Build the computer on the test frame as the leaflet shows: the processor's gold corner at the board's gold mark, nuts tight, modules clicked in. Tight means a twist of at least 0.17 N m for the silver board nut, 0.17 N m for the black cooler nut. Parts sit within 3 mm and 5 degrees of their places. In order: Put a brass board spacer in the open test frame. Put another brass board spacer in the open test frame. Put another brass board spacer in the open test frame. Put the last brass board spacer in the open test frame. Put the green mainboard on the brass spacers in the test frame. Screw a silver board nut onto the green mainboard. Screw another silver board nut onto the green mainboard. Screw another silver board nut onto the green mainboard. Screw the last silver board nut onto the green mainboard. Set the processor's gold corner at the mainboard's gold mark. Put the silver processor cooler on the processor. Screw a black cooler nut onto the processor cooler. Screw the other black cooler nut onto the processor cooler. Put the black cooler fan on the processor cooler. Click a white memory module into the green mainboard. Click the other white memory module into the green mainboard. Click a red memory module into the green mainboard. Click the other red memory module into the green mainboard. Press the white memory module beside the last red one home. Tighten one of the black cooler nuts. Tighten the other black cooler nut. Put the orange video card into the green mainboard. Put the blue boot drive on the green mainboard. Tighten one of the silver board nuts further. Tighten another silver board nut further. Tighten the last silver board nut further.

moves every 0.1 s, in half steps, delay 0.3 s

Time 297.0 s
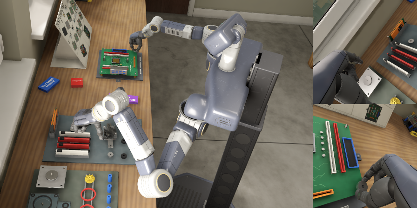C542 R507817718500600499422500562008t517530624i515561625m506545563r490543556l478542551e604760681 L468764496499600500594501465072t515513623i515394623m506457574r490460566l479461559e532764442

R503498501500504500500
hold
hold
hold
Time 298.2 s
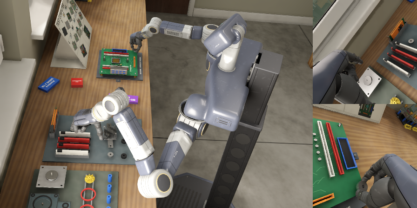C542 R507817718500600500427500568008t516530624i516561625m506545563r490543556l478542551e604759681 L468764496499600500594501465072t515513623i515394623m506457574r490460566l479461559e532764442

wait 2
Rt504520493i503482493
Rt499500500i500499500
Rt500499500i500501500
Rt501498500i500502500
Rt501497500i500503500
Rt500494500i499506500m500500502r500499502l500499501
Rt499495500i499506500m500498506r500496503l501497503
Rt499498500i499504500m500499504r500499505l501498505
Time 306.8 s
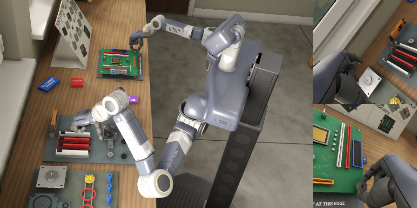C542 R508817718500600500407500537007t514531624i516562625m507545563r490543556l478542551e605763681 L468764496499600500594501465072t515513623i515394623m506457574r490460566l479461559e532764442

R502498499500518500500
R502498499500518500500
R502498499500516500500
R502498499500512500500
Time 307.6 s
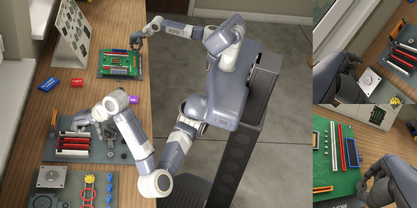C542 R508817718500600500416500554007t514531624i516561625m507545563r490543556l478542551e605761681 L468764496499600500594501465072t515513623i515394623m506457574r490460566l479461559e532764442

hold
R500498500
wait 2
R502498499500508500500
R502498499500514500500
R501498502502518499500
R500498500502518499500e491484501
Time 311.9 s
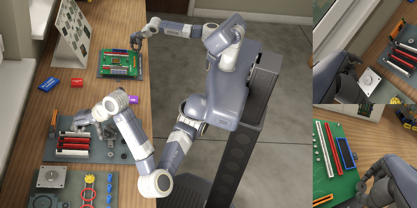C542 R507816718500600500428500569014t514526624i515565625m507545563r490543556l478542551e603757682 L468764496499600500594501465072t515513623i515394623m506457574r490460566l479461559e532764442

Rm500500506r500500504l501498504
Rm500500502r500500502l501499503
Rm500501502r500500502
Rr500500502l500500502
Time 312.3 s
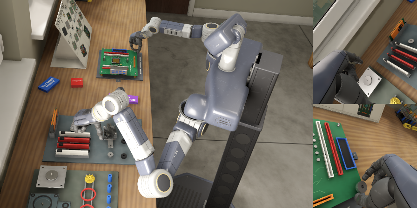C542 R507816718500600500428500569018t515523624i515569625m507543571r490541563l478540556e603757682 L468764496499600500594501465072t515513623i515394623m506457574r490460566l479461559e532764442

Rr500500502
Rr500499501
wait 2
R502498499500486500500
R502498499500472500500
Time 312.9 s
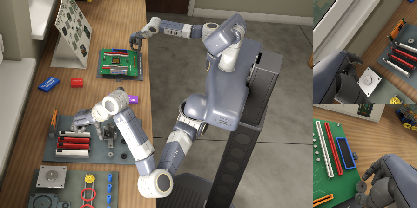C542 R508817718500600500428500569017t515524624i515570625m507544574r490540566l478539560e603757682 L468764496499600500594501465072t515513623i515394623m506457574r490460566l479461559e532764442

R503500501501468502500
R503500501501468502500
R502498499500468500500
R502498499500468500500e493510500
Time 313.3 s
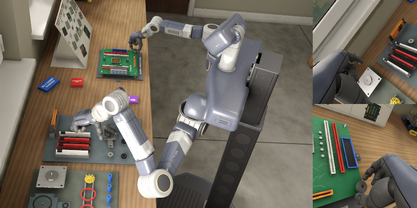C542 R508817718500600500417500556017t515524624i515569625m507544574r490540566l478539560e605760681 L468764496499600500594501465072t515513623i515394623m506457574r490460566l479461559e532764442

R502500499500468500500
R502498499500470500500
R502498499500470500500
R502498499500468500500
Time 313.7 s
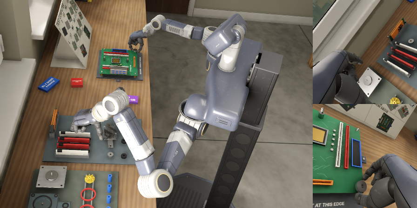C542 R508817718500600500406500534017t515524624i515569625m507544574r490540566l478539560e605763681 L468764496499600500594501465072t515513623i515394623m506457574r490460566l479461559e532764442

R502500499500468500500
R500498500500470500500
R503498501500482500500
R502498499
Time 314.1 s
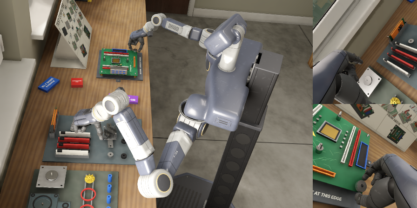C542 R508817718500600500401500511017t515524624i515569625m507544574r490540566l478539560e601766681 L468764496499600500594501465072t515513623i515394623m506457574r490460566l479461559e532764442

hold
R502498499501500502500
hold
hold
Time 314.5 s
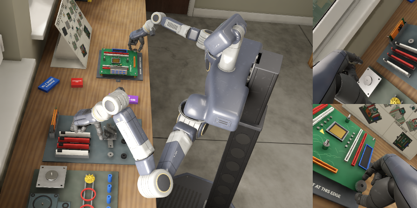C542 R508817718500600500400500503017t515524624i515569625m507544574r490540566l478539560e599767680 L468764496499600500594501465072t515513623i515394623m506457574r490460566l479461559e532764442

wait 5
R501498497
R499498496
hold
hold
hold
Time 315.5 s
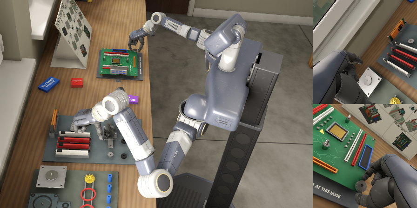C542 R507817718500600500400500502017t515524624i515569625m507544574r490540566l478539560e600767680 L468764496499600500594501465072t515513623i515394623m506457574r490460566l479461559e532764442

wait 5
Rt500505500i500495500
hold
Rt500505500i500495500
Rt500500499i500495500
Rt500499500i500495500
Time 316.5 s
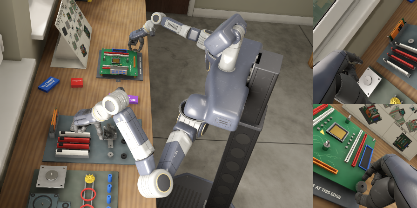C542 R507817718500600500400500502013t515527625i515566626m507544574r490540566l478539560e600767680 L468764496499600500594501465072t515513623i515394623m506457574r490460566l479461559e532764442

Rt500504499i500496499
Rt502520495i503483494m500500498r500500498l501500498
Rt504534487i506471486m500500497r500500497
Rt505540482i507465482l501500497
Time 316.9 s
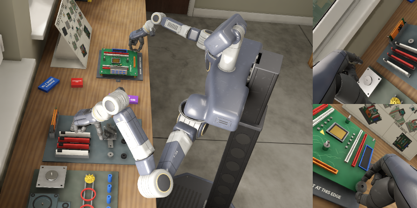C542 R507817718500600500400500502012t515526625i515563626m507544574r490540566l478539560e600767680 L468764496499600500594501465072t515513623i515394623m506457574r490460566l479461559e532764442

Rm500500497r500500497l501500497
Ri507465481m500500497r500500497
R502498499t507538482m500500497l500500498
Rt508538482m500500497r500500497l500500498
hold
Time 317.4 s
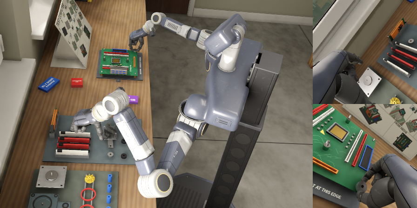C542 R507817718500600500400500502008t513530624i516561625m507544570r490540562l479539556e600767680 L468764496499600500594501465072t515513623i515394623m506457574r490460566l479461559e532764442

R502498499500502500500m500500497r500501497l500501498
R502498499500508500500e502488503
R502498499500514500500m500500497l500501498e507488503
R502498499500516500500
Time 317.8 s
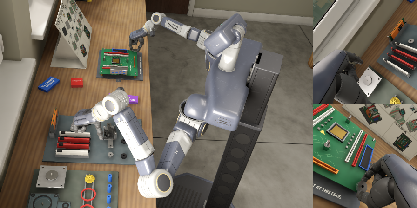C542 R507817718499600500400499503008t513530624i516561625m507544567r490540559l479539554e600767680 L468764496499600500594501465072t515513623i515394623m506457574r490460566l479461559e532764442

R500498500500518500500t509538482m500501498r500501499l500501499
R500498500500518500500
R500498500500514500500
R502498499t512538482r499501499l500501499
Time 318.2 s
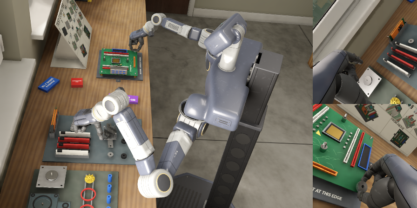C542 R507817718500600500401500513008t511530624i517561625m507544564r490541557l479540552e602765681 L468764496499600500594501465072t515513623i515394623m506457574r490460566l479461559e533764442

hold
hold
hold
hold
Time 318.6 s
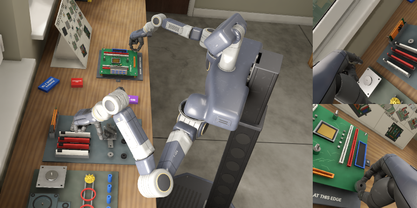C542 R508817719500600500402500521006t512532624i516561625m507545563r490542556l478542551e603765681 L468764496499600499594500465072t515513623i515394623m506457574r490460566l479461559e532764442

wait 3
R501498497500500500500
hold
hold
Rt510534483i507467482r500501500
Rt507525490i504475489
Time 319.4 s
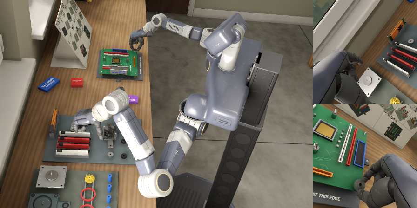C542 R508817720500600501402500521004t514533623i516560625m507545563r490542556l478542551e603765681 L468764496499600500594501465072t515513623i515394623m506457574r490460566l479461559e533764442

R497496488t502507498i501492498r500501500
R497496485t500499500i501501500r500499500
Rt500498500i500502500r500499500
R497498488t501497500i500503500
Rt502496500i500503500m500500501l500500501
Rt503490500i500511500m500499505r500499502l500499501
Rt504490500m500498507r500499506l501498505
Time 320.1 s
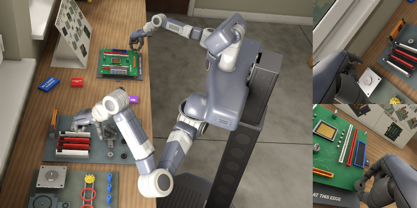C542 R508816719500600500402500521010t512530624i516563625m507545563r490542556l478542551e603765681 L468764496499600500594501465072t515513623i515394623m506457574r490460566l479461559e533764442

Ri499506500m499498508r500499505l501499503
Rt500498501m499500506l501498506
R503498501t499501501r500500502
Rr500500502l500499504
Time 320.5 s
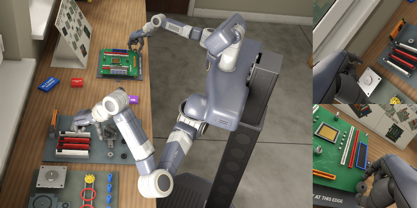C542 R507816718500600500402500521024t515520624i516573625m507543569r490541560l478540554e603765681 L468764496499600500594501465072t515513623i515394623m506457574r490460566l479461559e533764442

R502496499t500502500m500500502r500500502
Rr500500502
R502494499m500500501r500500502
R502490499r500500502l501500501
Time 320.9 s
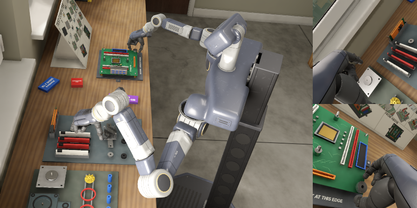C542 R507816718500600500402500521024t515519625i515573625m506544573r490541563l478539558e603765681 L468764496499600500594501465072t515513623i515394623m506457574r490460566l479461559e533764442

R502488499
R502484499
R502482499
hold
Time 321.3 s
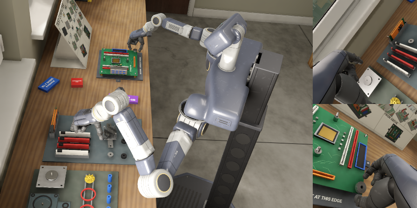C542 R507815718500600500402500521023t515520624i515573625m506543574r490541565l479539559e603764681 L468764496499600500594501465072t515513623i515394623m506457574r490460566l479461559e533764442

hold
hold
hold
hold
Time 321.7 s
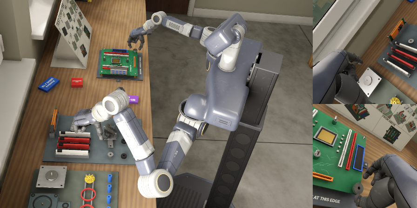C542 R507813718500600500402500521023t515520624i515573625m506543574r490541566l479539560e603763681 L468764496499600500594501465072t515513623i515394623m506457574r490460566l479461559e533764442

R503502501500488500500i500499500
R504504502500476500500t501510498i501490498m500500499r500500499l500500499
R502508503500476500500t500503500i500497500m500500501r500500501l500500499
R503512501500480500500t501511498i501490498m500500499r500500499
R502514499500488500500t502522494i503479494m500500497r500500497l500500498
R502512499t499498501i499502501m500501500r500500501l500500501
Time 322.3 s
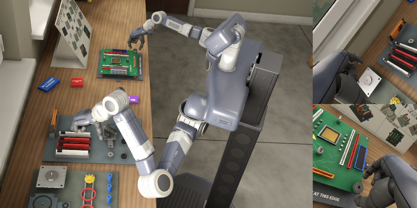C542 R507813718500600500400500510016t515525624i516569625m506543574r490541565l479539559e601765681 L468764496499600500594501465072t515513623i515394623m506457574r490460566l479461559e533764442

R502506499t499493502m500500502r500500501l500500501
Rt499492502i498509502m500500502
Rt500495500i499504500m500500501
Rt500499500i500501500
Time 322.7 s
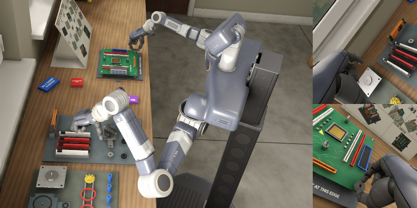C542 R508816719500600500400500502010t515529624i516565625m506544572r490540565l479539559e599767680 L468764496499600500594501465072t515513623i515394623m506457574r490460566l479461559e533764442

hold
Rt500501500i500499500
hold
hold
hold
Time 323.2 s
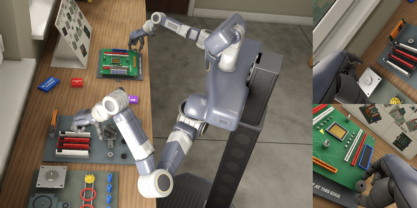C542 R508817719500600500400500503018t515523625i515570626m506544574r490540566l478539560e599767680 L468764496499600500594501465072t515513623i515394623m506457574r490460566l479461559e533764442

R501498497
R501498494
hold
hold
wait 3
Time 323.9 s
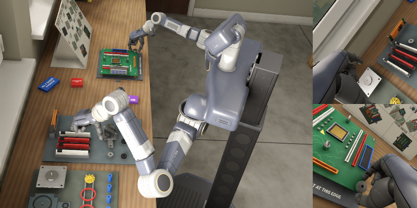C542 R508817718500600500400500503018t515523625i515570626m506544574r490540566l478539560e600767680 L468764496499600500594501465072t515513623i515394623m506457574r490460566l479461559e533764442

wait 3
Rt500506500i500494500
R501498497
Rt500506500i500494500
Rt500501500i500494500
Ri500494500
Rt501508498i501493498
Rt502523493i503480492m500500497r500500498l501500498
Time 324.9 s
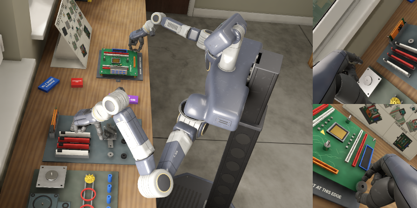C542 R507816718500600500400500503012t515528625i515565626m506543574r490540566l478539560e600767680 L468764496499600500594501465072t515513623i515394623m506457574r490460566l479461559e533764442

Rt504535486i506470485r500500497
Rt505538482i507466482m500500497l501500497
Rt507538482m500500497r500500497l501500497
Rt507538483m500500497r500500497
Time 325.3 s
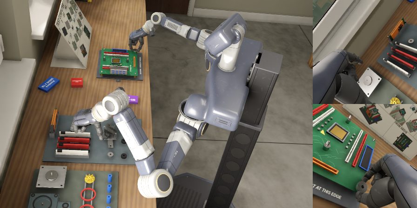C542 R507817718500600500400500502009t513529624i515561625m506544572r490540564l479539558e600767680 L468764496499600500594501465072t515513623i515394623m506457574r490460566l479461559e533764442

Rm500500497l501500498
Rm500500497r500500497l500500498
hold
R502498499500504500500t508537483m500500497r500501497l500500498
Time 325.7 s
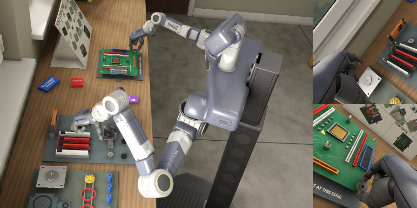C542 R507817718500600500400500502008t513530624i516561625m506544569r490540561l480539555e600767680 L468764496499600500594501465072t515513623i515394623m506457574r490460566l479461559e533764442

R502498499500510500500e506494501
R502498499500514500500m500500497l500501498e508490502
R502498499500516500500r499501498
R502498499500516500500
R503498501500516500500t511537483m500501498r499501499l500501499
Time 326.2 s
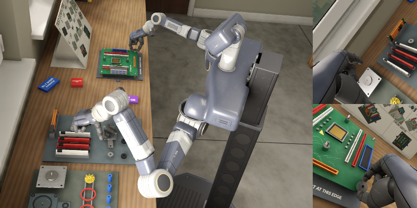C542 R507817718500600500400500507008t512530624i516561625m506544565r490541558l479539553e601766680 L468764496499600500594501465072t515513623i515394623m506457574r490460566l479461559e533764442

R503498501500514500500
hold
hold
R501498502
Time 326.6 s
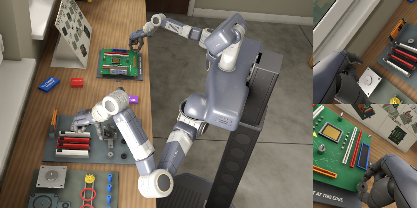C542 R507817718500600500402500519008t510530624i516561625m507545563r490542556l478541551e603765681 L468764496499600500594501465072t515513623i515394623m506457574r490460566l479461559e533764442

Rt513538483r500501499l500501500
hold
hold
hold
R502498503501508502500t503535483i506468483
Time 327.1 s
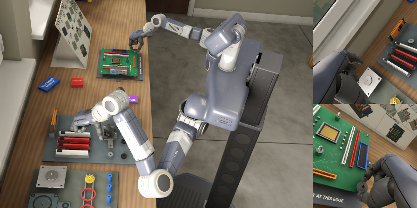C542 R507817717500600499402500520008t515530624i516561625m507545562r490542556l478541551e603765681 L468764496499600500594501465072t515513623i515394623m506457574r490460566l479461559e533764442

R502498503501514502500
R503498505500518500500
R503498505500518500500
R503498505502518499500e504484502
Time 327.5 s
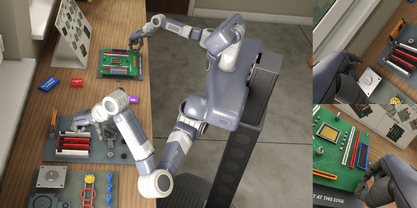C542 R507817717500600500403500523006t519531624i516560625m507545562r490543556l478542551e604765681 L468764496499600500594501465072t515513623i515394623m506457574r490460566l479461559e533764442

R504498507503516501500
R504498507501510502500
hold
hold
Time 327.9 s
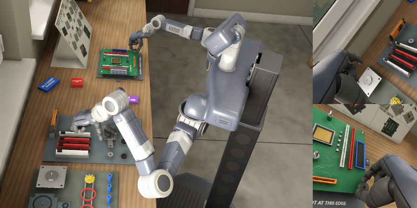C542 R507817717500600500406500535006t516531624i516560625m507545562r490543556l478542551e605762681 L468764495499600500594501465072t515513623i515394623m506457574r490460566l479461559e533764442

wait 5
R503498508500504500500
R504498509500510500500
R507498510502514499500
R507498510502518499500
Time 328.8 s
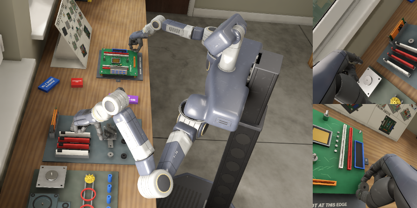C542 R507817717499600499407500537006t516531624i516560625m507545562r490543556l478542551e605762681 L468764495499600500594501465072t515513623i515394623m506457574r490460566l479461559e532764442

R507498510502518499500
R507498510502518499500
R508498512501518502500
R508498512503512501500
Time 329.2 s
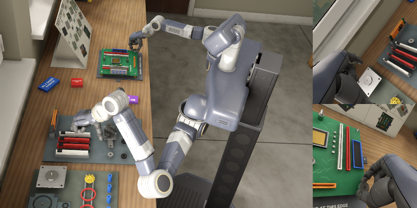C542 R507817717500600499411500546007t514531624i517560625m507545562r490543556l478542551e605761681 L468764495499600500594501465072t515513623i515394623m506457574r490460566l479461559e533764442

R516498513t498516492i505474486e503488501
hold
hold
Rt492491506i498509502m500499512r500497511l501497509
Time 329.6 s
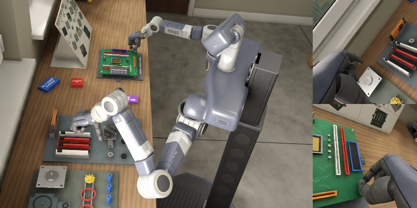C542 R505817716499600500415499553000t523550618i517552622m507545562r490543556l478542551e604759681 L468765495500600500594500465072t515513623i515394623m506457574r490460566l479461559e533764442

hold
Rt492492506
Rt492492503i500499500r500500502
Rt492505497i503482494m500500499r500501498l500501498
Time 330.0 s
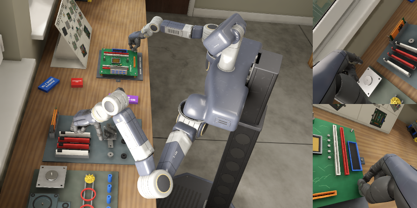C542 R506816716499600500415499553000t523550620i517555624m507543568r490540561l478540555e605759681 L468764495499600500594500465072t515513623i515394623m506457574r490460566l479461559e533764442

R503500501500500500500t494517489i506470486m500500497r500500497l501500497
Rt495522486i507466482r500500497l501501497
Rm500500497r500500497l501501497
Rm500500497r500500497
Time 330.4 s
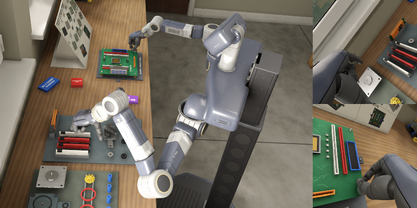C542 R506816717499600500416499554000t525551620i516558625m507544573r490540565l478539559e605759681 L468764495499600500594500465072t515513623i515394623m506457574r490460566l479461559e533764442

Rm500500497r500500497l500500498
Rm500500497r500500497l500500498
Rm500500497l500500498
Rt496516490i505475486
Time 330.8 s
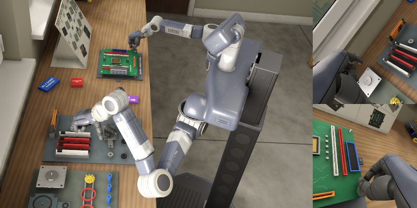C542 R506816717498600500416498554000t525554619i516555624m507544569r490540561l479540555e605759682 L468764496499600500594500465072t515513623i515394623m506457574r490460566l479461559e533764442

R507494500t494506495i503483492m499500500l501500500
R507488500t492485502i499503500m500499503r500500502l500500502
R507484500t491468504i497519503m500498505r500501505l500499505
R502482499t492468504i497521503m500498505
